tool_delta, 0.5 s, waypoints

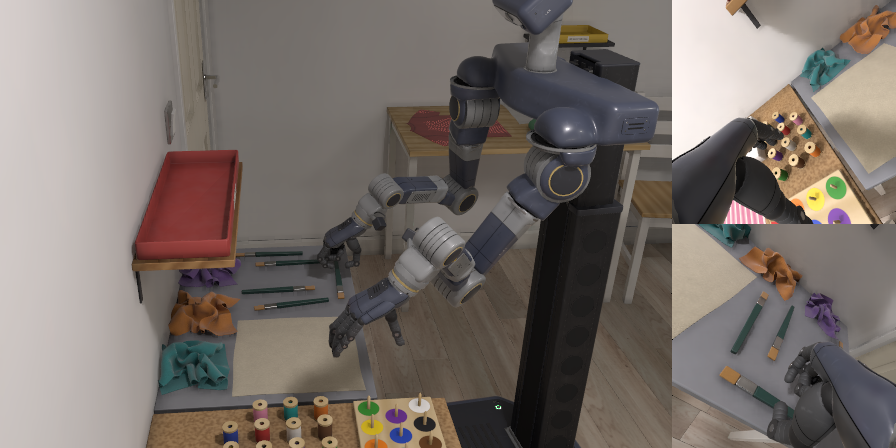R 12 899 1555, 0 100 0, -100 0 -8, 14, tips 17 26 106, 17 68 108, 6 44 74, -10 40 66, -22 39 60. L 61 760 1052, 0 100 0, 100 0 9, 96, tips 15 12 123, 21 -106 124, 4 -106 125, -13 -107 122, -28 -104 102. Base. Camera 942, 0 44 90, 100 0 0

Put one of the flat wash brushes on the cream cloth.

R496499547500500500501t500500500i500501500m500500501r500501500l500500500 L500500500
